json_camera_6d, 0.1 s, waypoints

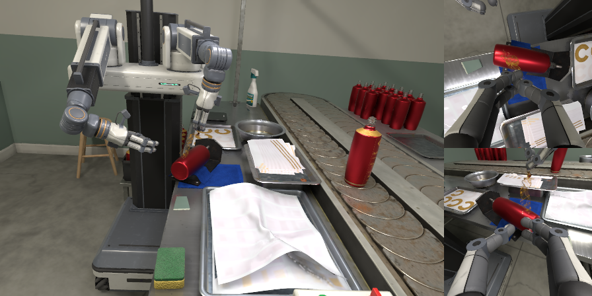R -236 -12 967, 81 28 52, 41 37 -84, 10, tips 0 -14 146, 12 13 147, -12 13 146. L -75 -69 972, -26 79 56, 24 -51 83, 0, tips 0 -1 143, 12 0 146, -12 5 143. Camera 529, 7 -92 -38
{"right": {"position": [-0.236, -0.012, 0.967], "rotation": [0.425, -0.886, -0.184, 0.407, 0.369, -0.836], "gripper": 0.010, "thumb": [0.000, -0.014, 0.146], "index": [0.012, 0.013, 0.147], "middle": [-0.012, 0.013, 0.146]}, "left": {"position": [-0.075, -0.069, 0.972], "rotation": [-0.935, -0.350, 0.053, 0.238, -0.510, 0.827], "gripper": 0.000, "thumb": [0.000, -0.001, 0.143], "index": [0.012, 0.000, 0.146], "middle": [-0.012, 0.005, 0.143]}}

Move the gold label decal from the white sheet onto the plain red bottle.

{"right": {"position": [-0.236, -0.012, 0.967], "rotation": [0.436, -0.880, -0.187, 0.396, 0.374, -0.839], "gripper": 0.011, "thumb": [0.000, -0.014, 0.146], "index": [0.012, 0.013, 0.147], "middle": [-0.012, 0.014, 0.147]}, "left": {"position": [-0.061, -0.063, 0.983], "rotation": [-0.934, -0.353, 0.050, 0.238, -0.514, 0.824], "gripper": 0.000, "thumb": [0.000, -0.025, 0.126], "index": [0.012, 0.023, 0.132], "middle": [-0.012, 0.022, 0.132]}}
